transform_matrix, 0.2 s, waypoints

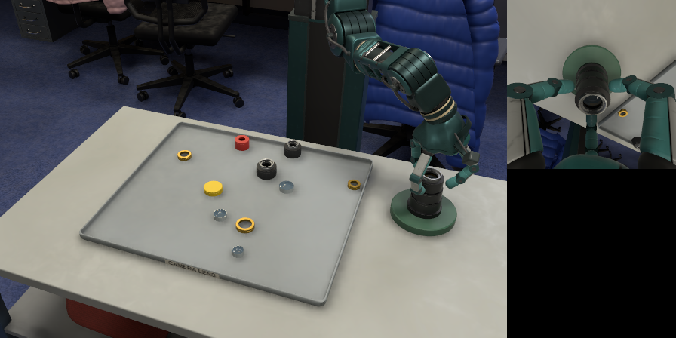R 463 337 84, 1 -1 -100, 12 -99 1, 58, tips 0 -37 142, 32 19 143, -32 18 142. Base. Camera 1368 308 755, -75 -28 -60, -34 94 -1
matrix: 0.993 0.116 0.006 0.463 0.116 -0.993 -0.010 0.337 0.005 0.011 -1.000 0.084; gripper: 0.058; thumb: 0.000 -0.037 0.142; index: 0.032 0.019 0.143; middle: -0.032 0.018 0.142
base: 0.000 0.000 0.000

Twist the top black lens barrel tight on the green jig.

matrix: 0.790 0.613 0.002 0.464 0.613 -0.790 -0.003 0.337 -0.001 0.004 -1.000 0.084; gripper: 0.056; thumb: 0.000 -0.035 0.140; index: 0.030 0.017 0.140; middle: -0.030 0.017 0.139
base: 0.000 0.000 -0.001
